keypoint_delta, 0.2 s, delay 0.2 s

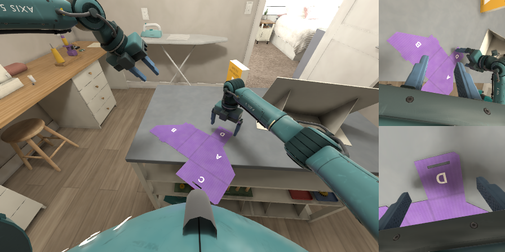R 163 483 481, -1 100 0, 78 1 -62, 110. L -137 219 474, 44 82 36, 89 -45 -5, 44. Base. Head 3 45. Camera 537, 0 70 71, 100 0 0

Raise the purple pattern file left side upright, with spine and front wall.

R499539498501500500501500500 L500500500 B500500500 E500500
